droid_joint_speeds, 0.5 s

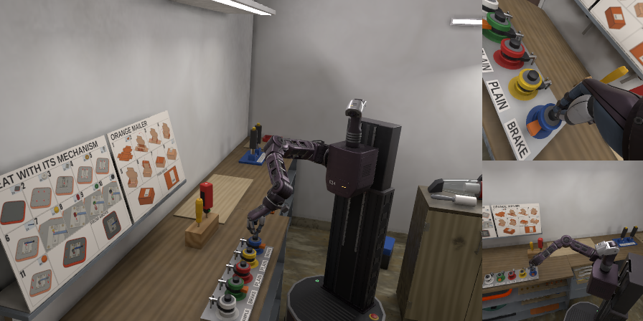R joints 106 6 -123 74 76 -70 103, 612 -10 92, 1 1 -100, 87 -49 0, 0, tips 13 37 104, 20 42 105, 6 42 105, -8 34 53, -17 33 48. Torso joints 558. Base. Camera 1501 921 817, -62 -72 -32, -77 64 4

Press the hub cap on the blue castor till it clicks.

[-0.04, -0.01, -0.01, -0.02, -0.03, 0.01, 0.03, 1.00, 0.001, 0.014, -0.008, -0.001, -0.006, -0.002, 0.000, -0.006, -0.004, 0.000, 0.000, -0.004, 0.001, 0.000, -0.005, -0.001, 0.000, 0.000, 0.000]
